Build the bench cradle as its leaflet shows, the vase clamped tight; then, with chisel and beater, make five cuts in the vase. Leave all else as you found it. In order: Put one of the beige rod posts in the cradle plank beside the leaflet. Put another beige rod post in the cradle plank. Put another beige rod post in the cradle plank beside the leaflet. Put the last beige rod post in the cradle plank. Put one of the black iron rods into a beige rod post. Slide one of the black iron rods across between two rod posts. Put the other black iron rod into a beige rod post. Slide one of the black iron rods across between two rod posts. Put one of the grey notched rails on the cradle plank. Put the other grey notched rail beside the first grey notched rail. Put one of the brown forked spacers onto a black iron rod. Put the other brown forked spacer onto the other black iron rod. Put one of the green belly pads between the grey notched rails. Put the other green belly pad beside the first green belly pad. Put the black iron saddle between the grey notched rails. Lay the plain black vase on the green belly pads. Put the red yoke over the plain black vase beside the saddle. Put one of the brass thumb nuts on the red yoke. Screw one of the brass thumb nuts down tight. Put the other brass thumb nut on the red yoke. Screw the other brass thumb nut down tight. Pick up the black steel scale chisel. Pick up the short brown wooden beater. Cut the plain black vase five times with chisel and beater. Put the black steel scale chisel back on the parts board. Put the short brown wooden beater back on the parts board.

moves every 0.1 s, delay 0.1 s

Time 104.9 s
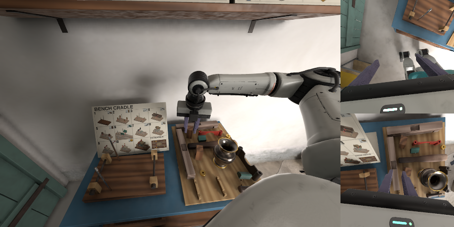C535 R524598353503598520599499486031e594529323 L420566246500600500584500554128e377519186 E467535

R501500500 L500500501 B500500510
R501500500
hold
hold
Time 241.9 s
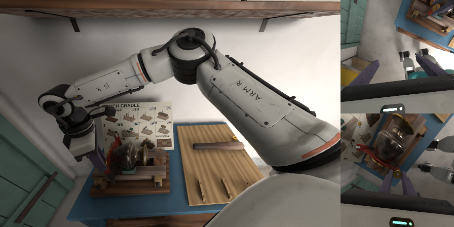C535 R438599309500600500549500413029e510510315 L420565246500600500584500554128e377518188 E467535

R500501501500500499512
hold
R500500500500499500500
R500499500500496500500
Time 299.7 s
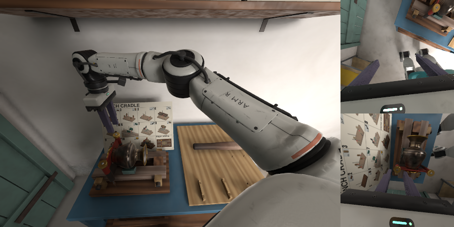C535 R437585345500600500500500400041e507519317 L420565246500600500584500554128e377518188 E467535

B500500475
R501500501 B500500465
L501500501 B500500456
R501500501 B500500448
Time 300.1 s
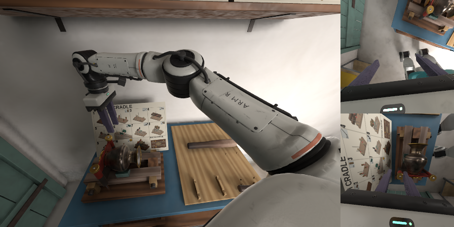C535 R438585345500600500500500400041e507519317 L420565246500600500584500554128e377518188 E467535

R501500500500501500500 L500500501 B500500440
R501500500 B500500434
B500500429
B500500426
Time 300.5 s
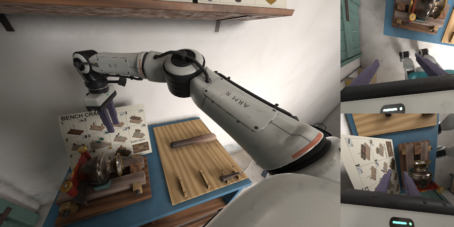C535 R438585345500600500499500400041e508519317 L420565247500600500584500554128e377518188 E467535

B500500423
R500500500 B500500422
B500500423
B500500425
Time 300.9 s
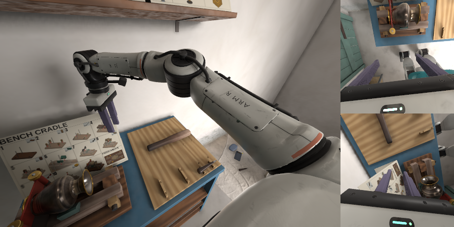C535 R438585346499600500499500400041e508519317 L420565247500600500584500554128e377518188 E467535

B500500428
B500500432
B500500438
B500500445
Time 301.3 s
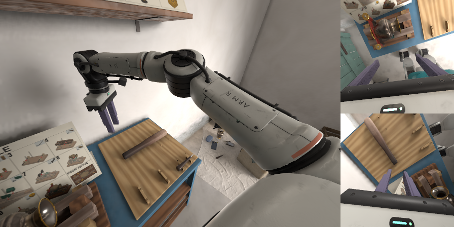C535 R438585346499600500499500400041e508519317 L420565247500600500584500554128e377518188 E467535

B500500453
B500500462
R499500499 B500500472
L500500499 B500500482
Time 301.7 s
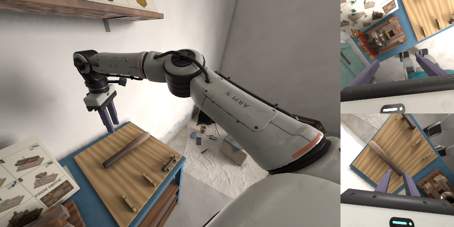C535 R438585346499600500499500400041e508519317 L420565247500600500584500554128e377518188 E467535

B500500492
R499500500
hold
hold
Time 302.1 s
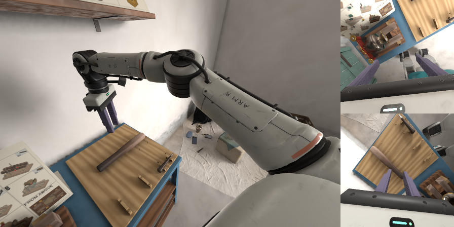C535 R437585345500600500499500400041e507519317 L420565247500600500584500554128e377518188 E467535

hold
hold
E512503
E537507
E569513
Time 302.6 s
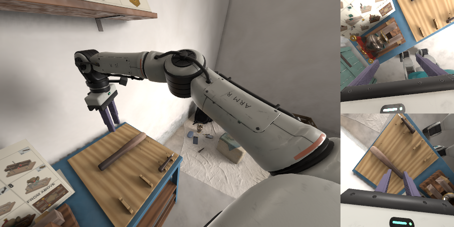C535 R439585346500600500498500400041e508519317 L420565247500600500585500553128e377518190 E468535

E600519
E625524
E639527
E641527
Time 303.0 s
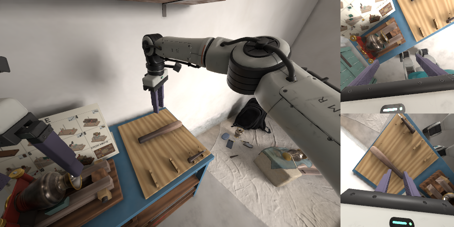C540 R497583362500600500454500411041e546517305 L436563281500600500599500511128e372516249 E494540

E630525
E608520
E576514
hold
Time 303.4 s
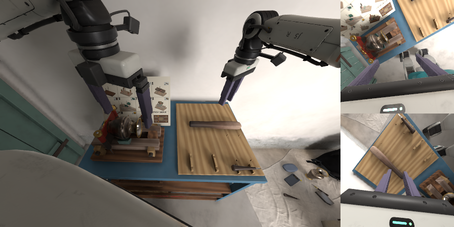C546 R566581345500600500414500448041e578515271 L473561308500600500590500457128e400514314 E526546

hold
hold
hold
hold
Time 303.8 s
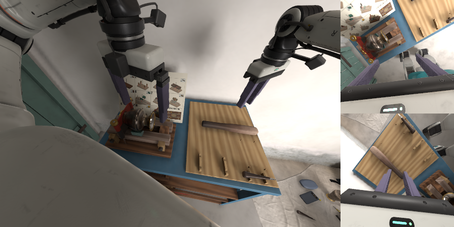C547 R577581338500600500410500457041e582515263 L480561310500600500586500448128e409514324 E531547

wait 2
L510506497499495499476
L522513495499489497460
L533519493498484496460
L540523491498480494460
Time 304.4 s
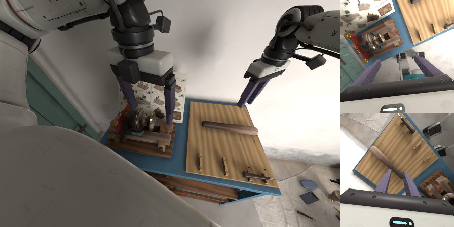C547 R577581338500600500410500457041e582515263 L487565309503600499591497458105e412514325 E531547

L544525489497477493461e527498510
L545526489496477493470e530498509
L546526490496477493500
L546526490496477493494
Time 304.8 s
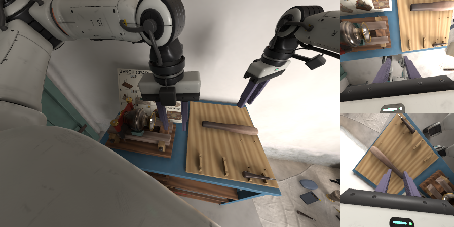C547 R577581338500600500410500457041e582515263 L506576304512599497599488492046e425513330 E531547

L546526489495477493500
L546525489494477493500
L546525489494477494500e536507504
L547525490494477494500e537508502
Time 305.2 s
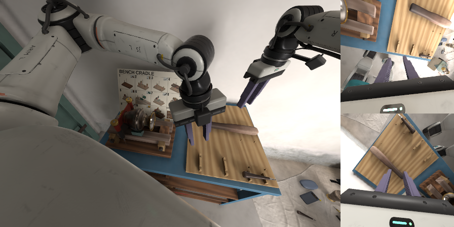C547 R577581338500600500410500457041e582515263 L526588299522597495594480528040e441516334 E531547

L547526490493477493500e535513501
L546526490492478493500e533517500
L546525490491478494500e533517498
L546525490491478494500e533521496
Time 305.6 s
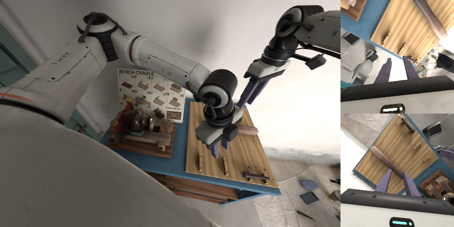C547 R577581338500600500410500457041e582515263 L544598295531595494580478556040e458521334 E531547

L546525490491478494500e533525494
L546525490490478494500e532526492
L546525490490478494500e530526490
L545526490489479494500
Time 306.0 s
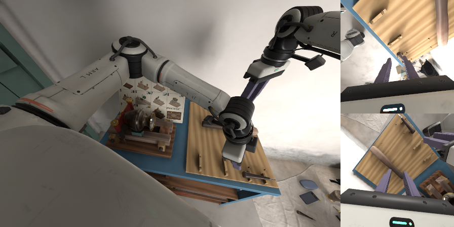C547 R577581338500600500410500457041e582515263 L567611290541591492551485584040e473531331 E531547

L544525491489480494500
L542521492490481495500
L533517494492485496500
L523512496495489496500
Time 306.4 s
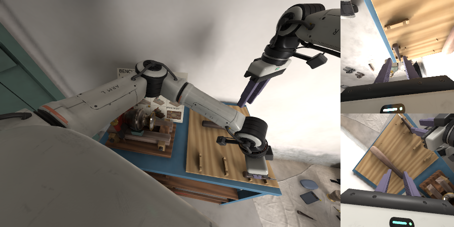C547 R577580338500600500410500457041e581515263 L586621285549586490524497597040e486543325 E531547

L512506499498494497500
L504502501499498499500
hold
hold
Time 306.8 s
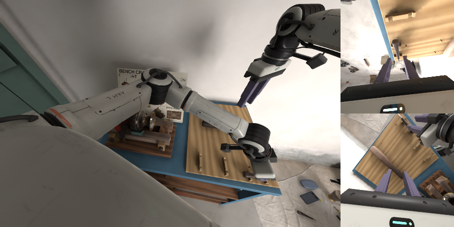C547 R577580338500600500410500457041e581515263 L590623285552585491517500599040e489548322 E531547

L503510501
L505520501
L507526500500499500500
L508527500
